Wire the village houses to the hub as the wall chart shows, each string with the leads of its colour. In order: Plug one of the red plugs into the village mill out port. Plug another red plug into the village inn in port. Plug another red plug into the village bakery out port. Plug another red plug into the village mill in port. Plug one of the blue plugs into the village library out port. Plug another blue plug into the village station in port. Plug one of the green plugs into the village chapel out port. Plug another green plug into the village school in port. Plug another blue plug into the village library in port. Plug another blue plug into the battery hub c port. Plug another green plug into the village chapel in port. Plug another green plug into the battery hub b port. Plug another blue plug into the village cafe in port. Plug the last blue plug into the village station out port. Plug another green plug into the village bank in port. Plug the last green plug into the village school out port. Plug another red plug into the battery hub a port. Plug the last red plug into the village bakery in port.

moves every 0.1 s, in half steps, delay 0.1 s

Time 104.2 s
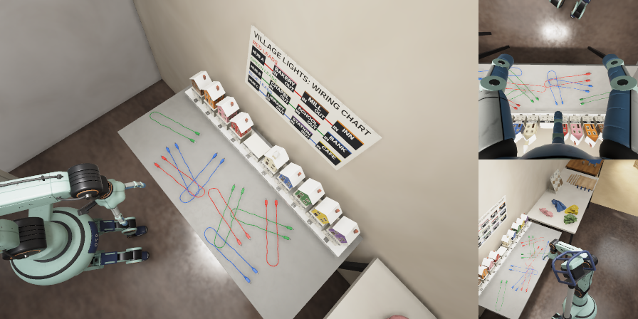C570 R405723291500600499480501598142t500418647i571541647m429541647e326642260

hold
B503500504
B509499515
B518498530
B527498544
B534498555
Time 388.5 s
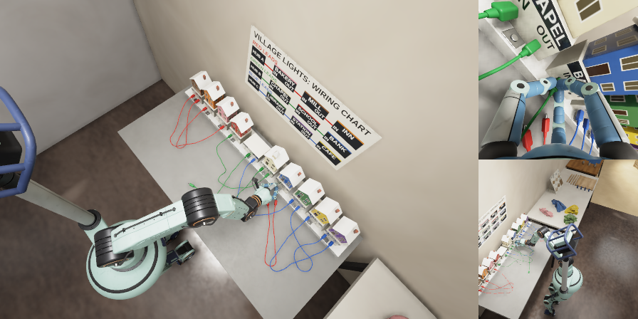C570 R559800325568546558574455449004t500489644i504502643m489508644e477693281

R509504509t499520488
Rt499520488
Rt499520488
Rt499520488
Rt499514492i495497497m516487488
R505504505t500503498i499499499m504496498
R503504504t500498500i501501500m499501500
R502504502t500496500i503502500m497501500
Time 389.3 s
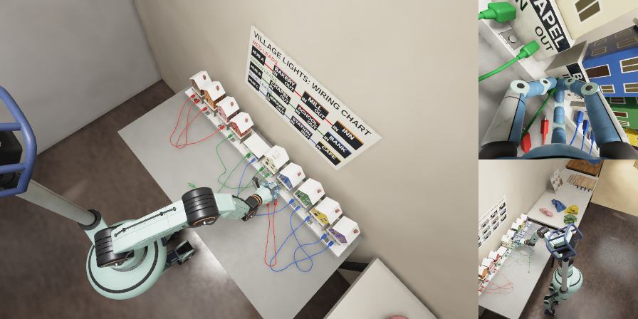C570 R559800326568546558574455449004t500488644i504502643m489509645e477693281

R498502500t500493500i509505501m494503500
R496494498t500488502i517510503m490504501
R491482495t500491502i516509503m490504501
R485472490i510506503m495501502
R477468489498498500500t500499501
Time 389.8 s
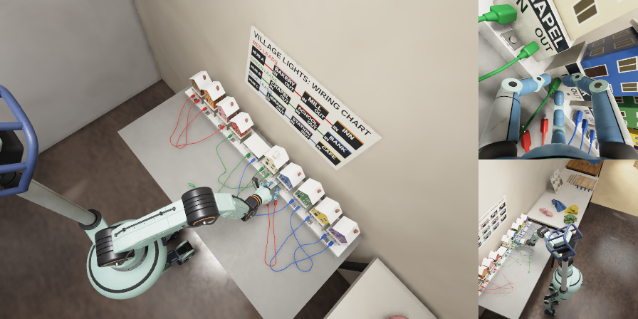C570 R559798326568546558574455450029t500477646i517510645m480513645e477692280

R463470489496490500500
R449478492492480499500
R436484494490470499500
R426486495490464501500
R424488497492462501500
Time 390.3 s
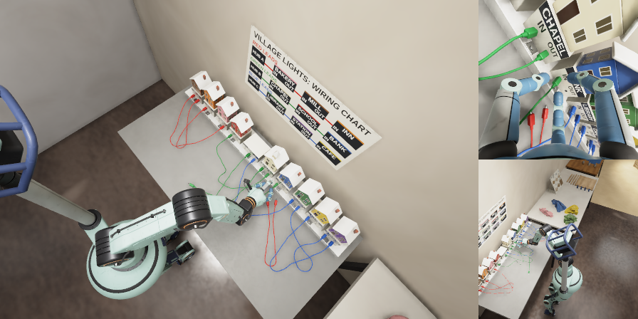C570 R547791323560548564579452462033t500476646i521513646m479513647e472682277

R424490497492462499500
R424494497492462499500
R426498497494462501500
R426504497494460501500
R428508497494460501500
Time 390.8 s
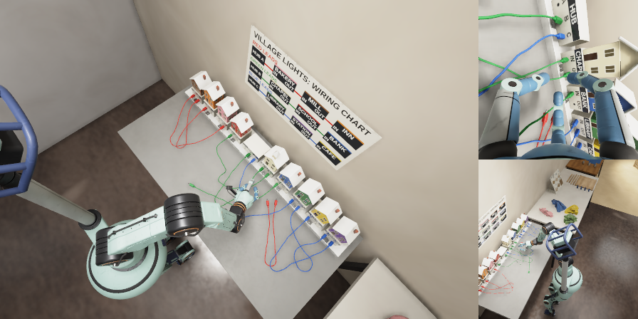C570 R525789322536553577586450495033t500476646i521513646m479512647e468675272

R430510497494460503500
R432510498496460503500
R434510498496462503500
R436512498496462503500
R438510498498460502500
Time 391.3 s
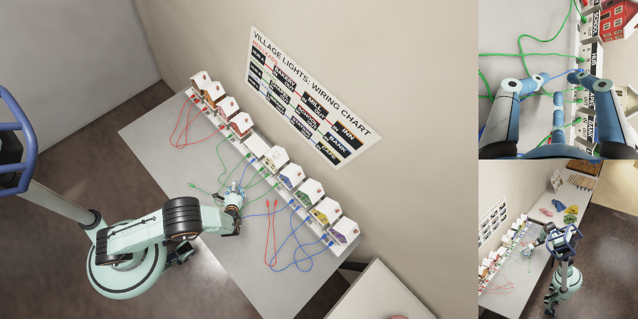C570 R506791322507557582583451527033t500476646i521513646m479512647e467674269

R440510499498460502500
R442510499496460503500
R444508499496460501500
R444508499498462502500
R446508499498462502500
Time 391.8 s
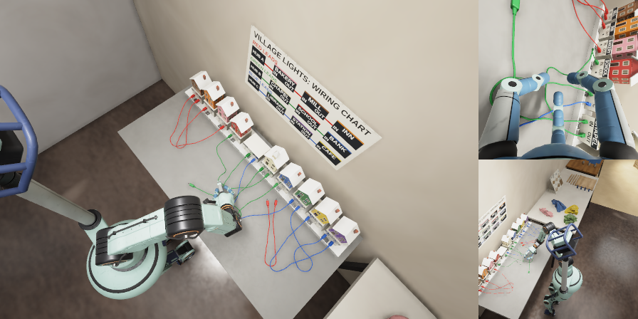C570 R488794321477560577568453557033t500476646i521513646m479512647e468675271

R450508500496462501500
R451508502496460501500
R451506502496462501500
R452506500496462501500
R456506501498462502500
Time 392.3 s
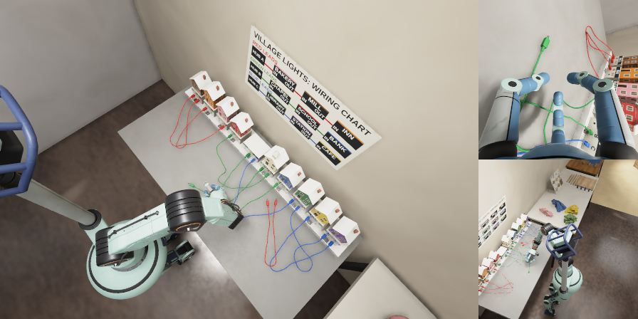C570 R474796320451561562544456578033t500476646i521513646m479512647e468677276

R457510503498464502500
R459518507498468504500
R465524508498474504500
R475522507498484504500
R487516506498494504500
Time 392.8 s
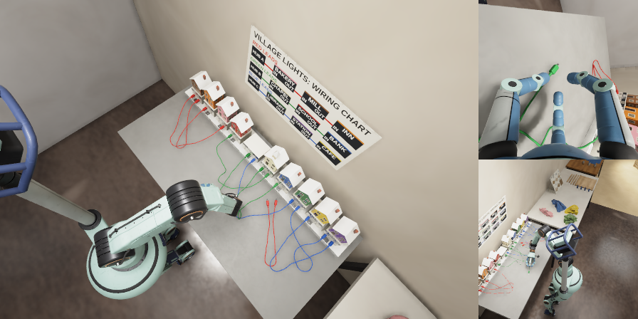C570 R462800321434561543519459589033t500476646i521513646m479512647e468681283

R491512505498498504500
R496508503500498502500
R498504502
R498502500
hold
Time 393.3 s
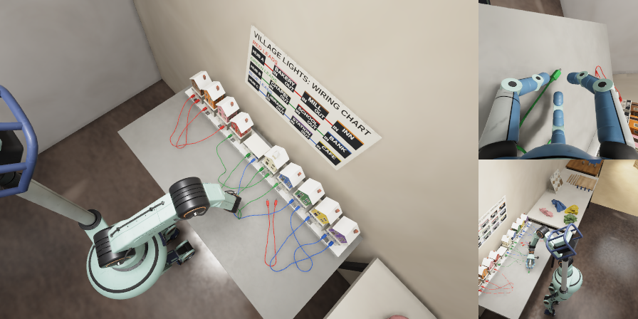C570 R459802322431560540517460590033t500476646i521513646m479512647e470684286

hold
hold
R488516517500498500500
R476532533
R474534531500498500500
